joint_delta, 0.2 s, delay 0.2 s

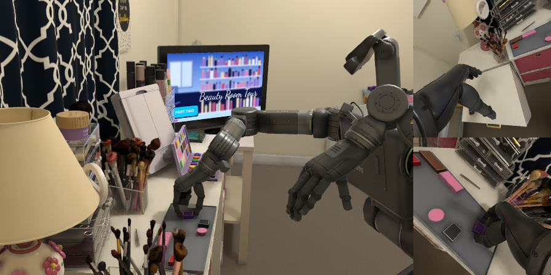R joints 98 35 -88 99 51 -77 72, 612 -128 23, 0 0 -100, 100 -8 0, 20, tips 15 22 124, 15 71 126, 6 43 74, -10 40 66, -21 39 59. L joints 115 74 -65 124 85 -94 48, 444 308 227, 0 0 -100, -100 0 0, 96, tips 15 12 123, 21 -106 124, 4 -106 125, -13 -107 122, -28 -104 102. Torso joints 144. Camera 837 956 568, -24 -93 -28, -97 24 3

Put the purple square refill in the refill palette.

R498500499499498502501480t500508499i500489498m500500498r500500499l501500499
